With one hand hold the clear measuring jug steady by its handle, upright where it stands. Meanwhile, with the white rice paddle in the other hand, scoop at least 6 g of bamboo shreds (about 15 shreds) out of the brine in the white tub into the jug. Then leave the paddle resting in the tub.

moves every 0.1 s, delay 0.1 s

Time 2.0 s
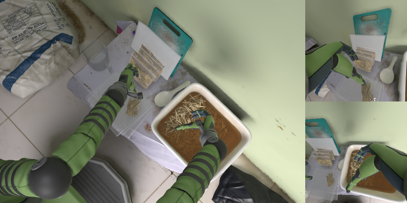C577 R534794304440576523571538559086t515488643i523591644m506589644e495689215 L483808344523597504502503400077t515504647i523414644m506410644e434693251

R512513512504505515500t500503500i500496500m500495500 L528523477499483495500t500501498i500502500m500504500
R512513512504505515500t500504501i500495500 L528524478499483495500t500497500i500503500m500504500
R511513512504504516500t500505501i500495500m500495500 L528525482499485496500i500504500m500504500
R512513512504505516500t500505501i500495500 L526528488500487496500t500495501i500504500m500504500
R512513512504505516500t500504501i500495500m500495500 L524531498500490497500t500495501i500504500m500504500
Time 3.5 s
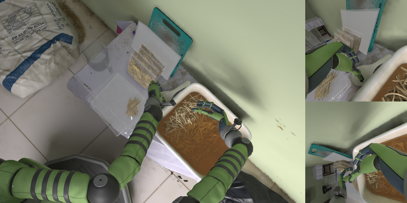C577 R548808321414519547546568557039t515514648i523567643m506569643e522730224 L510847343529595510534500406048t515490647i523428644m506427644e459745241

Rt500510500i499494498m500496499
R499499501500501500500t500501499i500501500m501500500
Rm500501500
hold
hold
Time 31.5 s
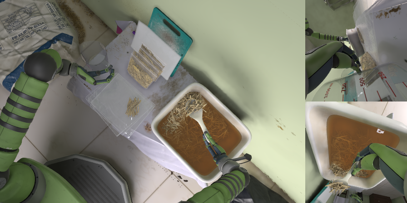C577 R559826293454520587504598480003t514533646i523551643m506553644e520721220 L450839374587521545454501589008t515469646i523446644m506445643e406737339

R501488497502500501500
R501494499
R500496499
hold
hold
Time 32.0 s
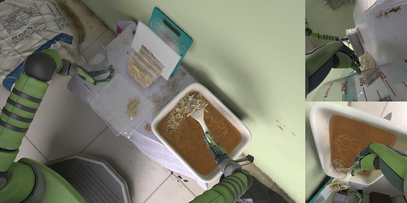C577 R559823293454518587503598481003t514533646i523551643m506553644e521719219 L450839374587521545454501589008t515469646i523446644m506445643e406737339

hold
hold
hold
hold
hold
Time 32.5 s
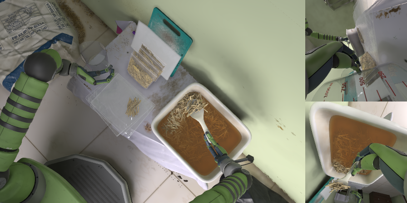C577 R559823293454518587504598481003t514533646i523551643m506553644e520719219 L450839374587521545454501589008t515469646i523446644m506445643e406737339

hold
hold
hold
hold
hold
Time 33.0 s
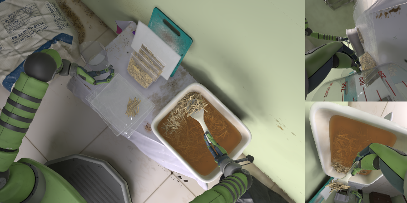C577 R559823293454518587504598481003t514533646i523551643m506553644e521719219 L450839374587521545454501589008t515469646i523446644m506445643e406737339

hold
hold
hold
hold
hold
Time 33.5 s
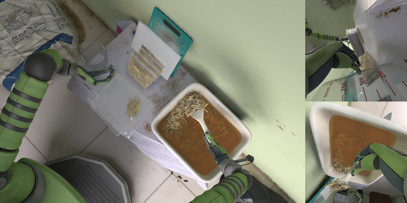C577 R559823293454518587504598481003t514533646i523551643m506553644e521719219 L450839374587521545454501589008t515469646i523446644m506445643e406737339

hold
hold
hold
hold
hold
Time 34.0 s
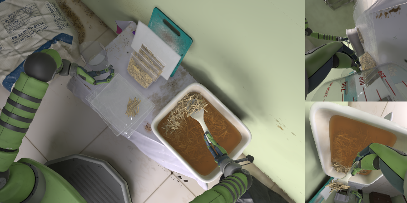C577 R559823293454518587504598481003t514533646i523551643m506553644e521719219 L450839374587521545454501589008t515469646i523446644m506445643e406737339

hold
hold
hold
hold
hold
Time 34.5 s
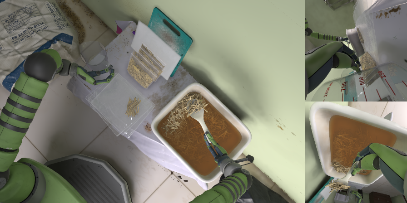C577 R559823293454518587504598481003t514533646i523551643m506553644e521719219 L450839374587521545454501589008t515469646i523446644m506445643e406737339

hold
hold
hold
hold
hold
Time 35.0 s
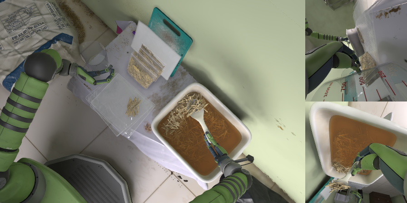C577 R559823293454518587504598481003t514533646i523551643m506553644e521719219 L450839374587521545454501589008t515469646i523446644m506445643e406737339

hold
hold
hold
hold
hold
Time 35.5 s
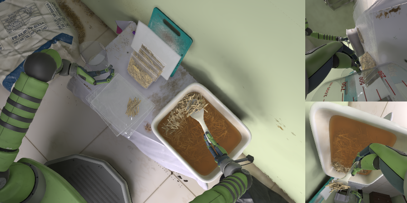C577 R559823293454518587504598481003t514533646i523551643m506553644e521719219 L450839374587521545454501589008t515469646i523446644m506445643e406737339

hold
hold
hold
Li499506497m500502499
hold
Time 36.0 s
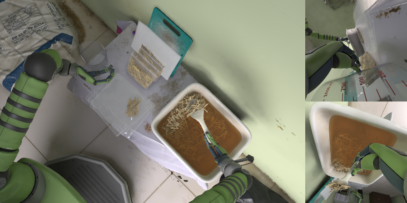C577 R559823293454518587504598481003t514533646i523551643m506553644e521719219 L450839374587521545454501589008t515469646i523446644m506445643e406737339

hold
hold
hold
hold
hold
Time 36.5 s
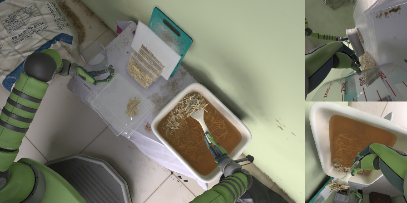C577 R559823293454518587504598481003t514533646i523551643m506553644e521719219 L450839374587521545454501589008t515469646i523446643m506446643e406737339

R496498501
R492497504
R484495508499500500500
R477493512499500499500e486489510
R467491517
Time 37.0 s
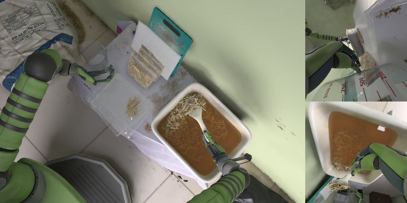C577 R556822295454519587504598481003t514533646i523551643m506553644e519718220 L450839374587521545454501589008t515469646i523446643m506446643e406737339

R461490521499500499500
R456488523498500499500
R454487524
R452487525498499499500t502518498m499492497
R452488525498499499500
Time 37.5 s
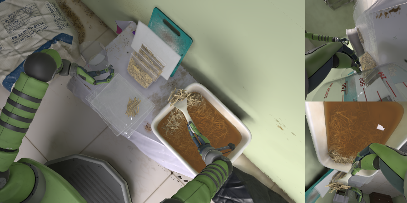C577 R539818304455521587505598479003t514533646i523551643m506553644e510709224 L450839374587521545454501589008t515469646i523446643m506446643e406737339

R452489525
R452490525e473487514
R452492526499500500500e473489514
R453494526
R453497526
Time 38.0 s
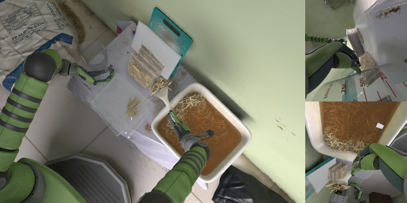C577 R519814316454524586506597476003t514533646i523551643m506552644e499702229 L450839374587521545454501589008t515469646i523446643m506446643e406737339

R453498525
R452499526
R451499526
R451500526
R452500526e475501517
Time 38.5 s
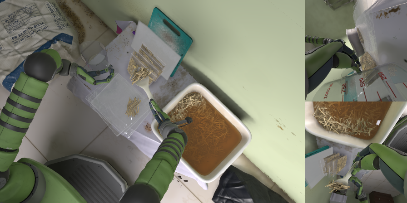C577 R496814329454524586506597476003t514533646i523551643m506552644e488700235 L450839374587521545454501589008t515469646i523446643m506446643e406737339

R452500526
R452499526
R453500526500501499500
R452500526
R452500526
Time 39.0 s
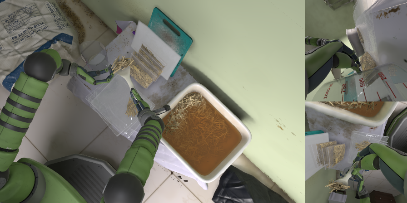C577 R476814341455524586506597476003t514533646i523551643m506552644e477701242 L450839374587521545454501589008t515469646i523446643m506446643e406737339

R452499526
R454499526e471508516
R455499524e470508515
R460499522e472508513
R466499517500500499500e475507510
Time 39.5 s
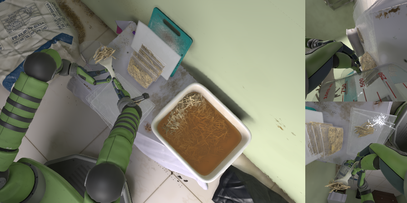C577 R456814353455525586506597476003t514533646i523551643m506552644e465704249 L450839374587521545454501589008t515469646i523446643m506446643e406737339

R476498513500500497500e476504508
R483497509500500494500
R491496505500500490500
R495495502499500486500
R500494500498500482500
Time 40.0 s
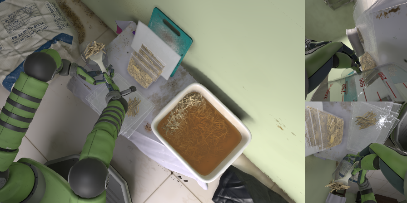C577 R449814357457529586514596475003t514533646i523551643m506552644e457704251 L450839374587521545454501589008t515469646i523446643m506446643e406737339

R500493500498500480500
R500493501499500478500
R499493501499499478500
R499493502500498477500
R500493501501498477500
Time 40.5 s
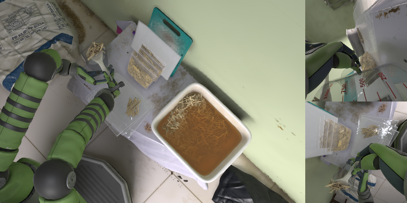C577 R450813358467543584543586473003t514533646i523551643m506552644e434703250 L450839374587521545454501589008t515469646i523446643m506446643e406737339

R500493502503497477500
R500494501504496477500
R500495501505495476500
R500496501506495476500
R500495501507494475500t501512499i498491497m500494497
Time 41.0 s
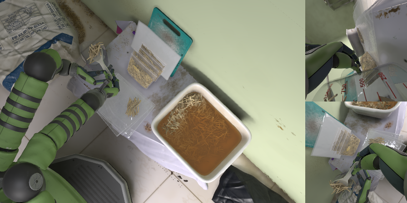C577 R450811359478550584571567479003t514533646i523551643m506552644e412708248 L450839374587521545454501589008t515469646i523446643m506446643e406737339

R499495501508493474500m500493497
R499495500509491472500t501513499
R499496500511490470500t501512499m500494497
R499495500512489469500
R498496499512488469500t501514499
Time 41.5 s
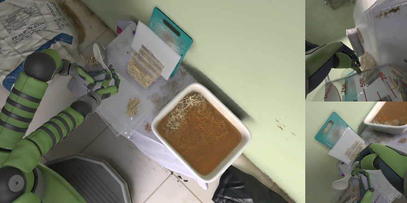C577 R451809360487546588594534496004t514533646i523550644m506552644e398717246 L450839374587521545454501589008t515469646i523446643m506446643e406737339

R498495499513487469500t502516499i498490496m500493497
R499495499513487469500t502517498i498490495m500493496e489527505
R499495500513487470500t502519498i498489495m500492496e497525509
R500495500512488471500e500525510
R500496499510490474500e503522511
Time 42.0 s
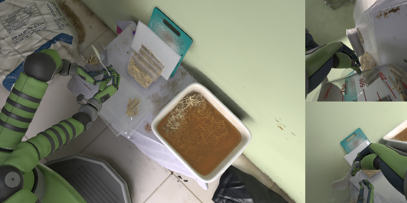C577 R450807360489536593598487516003t514533646i523550644m506552644e391727247 L450839374587521545454501589008t515469646i523446643m506446643e406737339

R499496499509491478500t502518498e504519510
R499496499507493485500e504514508
R500497499505495490500e501513505
R500498499503498495500
hold
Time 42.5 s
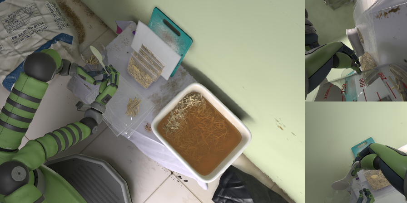C577 R450805361488530595588460524003t514533646i523550644m506552644e392735250 L450839374587521545454501589008t515469646i523446643m506446643e406737339

hold
hold
R499499498500501503500
R498500497499502508500
R497500495498505516500
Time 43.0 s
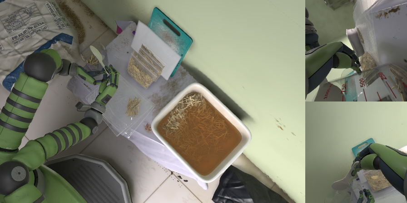C577 R450805360488529595589460523003t514533646i523550644m506552644e392736250 L450839374587521545454501589008t515469646i523446643m506446643e406737339

R496501493496508523500
R495501491495511530500
R495500488494512535500
R496498485493513538500e528450491
R498495482492512539500e533447488
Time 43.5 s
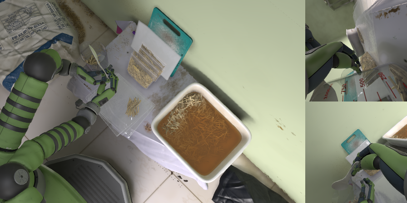C577 R448806357489530595599504510003t514533646i523550644m506552644e400718248 L450839374587521545454501589008t515469646i523446643m506446643e406737339

R500491480491511539500
R504489477491511538500
R511489476491510535500
R520491474491508532500
R533494472490505526500
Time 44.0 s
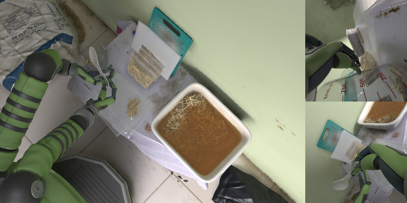C577 R450803347487535593582556491003t514533646i523550644m506552644e420696241 L450839374587521545454501589008t515469646i523446643m506446643e406737339

R544496470491503522500t503519498
R553498469491502517500
R558499468492501515500
R560500468492500514500
R561500468492500515500
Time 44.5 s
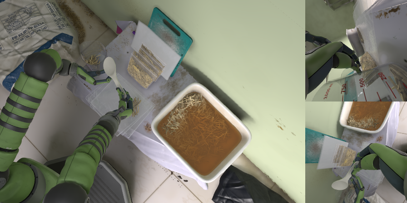C577 R469803335481541589565573481003t514533646i523550644m507552644e447687236 L450839374587521545454501589008t515469646i523446643m506446643e406737339

R561501469492500515500
R560500469492500514500
R560500469492500514500
R560500468491500513500
R560500468491500512500
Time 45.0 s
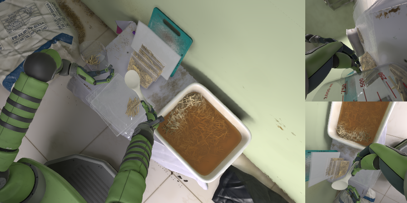C577 R496804320471546584546584470003t514533646i523550644m507552644e480684222 L450839374587521545454501589008t515469646i523446643m506446643e406737339

R560499468491499509500
R559498469491498506500
R560498468491497503500e521506493
R559497469490496501500e519507495
R559497468490495500500
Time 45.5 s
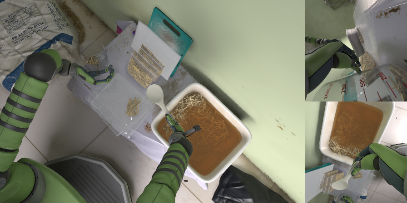C577 R519804307464553577539583461003t514533646i523550644m507552644e488685218 L450839374587521545454501589008t515469646i523446643m506446643e406737339

R558496469490495500500
R559496469490495499500
R559496469490495499500
R559497469490495499500
R559497469491495500500
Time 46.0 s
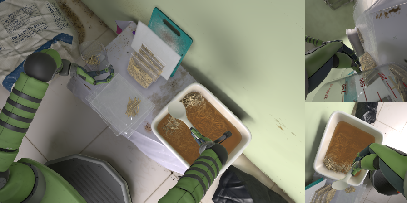C577 R544803293459564565543576451003t514533646i523550644m507552644e496690216 L450839374587521545454501589008t515469646i523446643m506446643e406737339

R558497469491495500500
R558497469491496499500
R555499470490496498500
R549505474490496497500
R540513478489497496500
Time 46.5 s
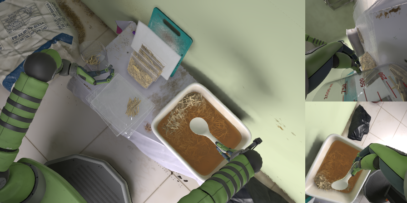C577 R569803279455573552547568444003t514533646i523550644m507552644e506699217 L450839374587521545454501589008t515469646i523446643m506446643e406737339

R527524485489498494500
R517532491489499491500
R508536495490499490500
R503536497491500491500
R501531498493500493500
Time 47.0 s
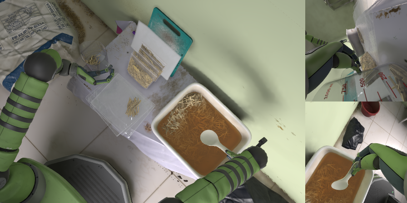C577 R579816273462584538555554435003t514533646i523550644m507552644e510710225 L450839374587521545454501589008t515469646i523446643m506446643e406737339

R500526499
R500519500498500497500
R499514499
R499510499
R499506499
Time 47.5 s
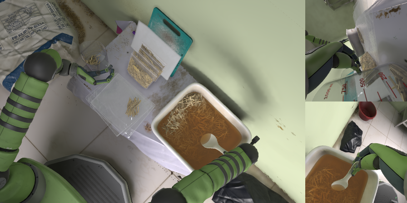C577 R579826272467588533557547433003t514533646i523550644m507552644e509715230 L450839374587521545454501589008t515469646i523446643m506446643e406737339

hold
hold
Li499505498
hold
hold
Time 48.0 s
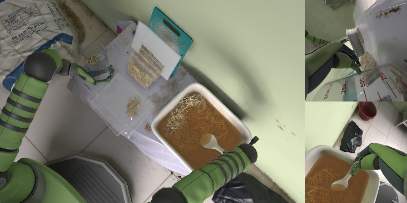C577 R579827272467588533557547433003t514533646i523550644m507552644e509716231 L450839374587521545454501589008t515469646i523446643m506446643e406737339

hold
hold
Rt503516499i498490495m499493496
Rt501506500i499496498m500497498
Rt500499500i500501500m500501500 Lt501495500i499504499
